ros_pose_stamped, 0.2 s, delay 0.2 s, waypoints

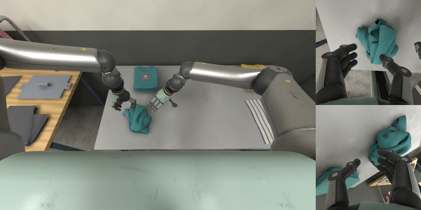R 493 14 910, -2 46 -89, -80 52 30, 41, tips 0 -29 144, 23 30 146, 0 30 146, -23 30 146. L 452 190 957, 0 0 -100, 0 -100 0, 55, tips 0 37 145, 23 -35 146, 0 -36 146, -23 -36 147. Base. Head 0 60. Camera 122 1 1547, 49 0 -87, 0 -100 0
right_pose: {position: {x: 0.4934, y: 0.0143, z: 0.9095}, orientation: {x: -0.436, y: 0.867, z: 0.219, w: 0.097}}
right_gripper: {position: 0.0408}
right_thumb: {thumb_x: 0.0000, thumb_y: -0.0288, thumb_z: 0.1444}
right_index: {index_x: 0.0230, index_y: 0.0299, index_z: 0.1465}
right_middle: {middle_x: 0.0000, middle_y: 0.0297, middle_z: 0.1463}
right_ring: {ring_x: -0.0230, ring_y: 0.0298, ring_z: 0.1464}
left_pose: {position: {x: 0.4523, y: 0.1897, z: 0.9571}, orientation: {x: -1.000, y: 0.001, z: 0.002, w: 0.000}}
left_gripper: {position: 0.0549}
left_thumb: {thumb_x: 0.0000, thumb_y: 0.0370, thumb_z: 0.1447}
left_index: {index_x: 0.0230, index_y: -0.0355, index_z: 0.1462}
left_middle: {middle_x: 0.0000, middle_y: -0.0356, middle_z: 0.1465}
left_ring: {ring_x: -0.0230, ring_y: -0.0356, ring_z: 0.1467}
base: {forward: 0.0000, left: 0.0000, turn_left: 0.000}
head: {pan: 0.001, tilt: 1.050}

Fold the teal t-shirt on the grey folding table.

right_pose: {position: {x: 0.4932, y: 0.0142, z: 0.9061}, orientation: {x: -0.328, y: 0.896, z: 0.289, w: 0.077}}
right_gripper: {position: 0.0381}
right_thumb: {thumb_x: 0.0000, thumb_y: -0.0289, thumb_z: 0.1445}
right_index: {index_x: 0.0230, index_y: 0.0273, index_z: 0.1463}
right_middle: {middle_x: 0.0000, middle_y: 0.0284, middle_z: 0.1463}
right_ring: {ring_x: -0.0230, ring_y: 0.0272, ring_z: 0.1462}
left_pose: {position: {x: 0.4519, y: 0.1895, z: 0.9567}, orientation: {x: -1.000, y: -0.004, z: 0.002, w: 0.001}}
left_gripper: {position: 0.0556}
left_thumb: {thumb_x: 0.0000, thumb_y: 0.0371, thumb_z: 0.1448}
left_index: {index_x: 0.0230, index_y: -0.0358, index_z: 0.1463}
left_middle: {middle_x: 0.0000, middle_y: -0.0359, middle_z: 0.1465}
left_ring: {ring_x: -0.0230, ring_y: -0.0359, ring_z: 0.1467}
base: {forward: -0.0001, left: 0.0007, turn_left: 0.000}
head: {pan: 0.002, tilt: 1.047}
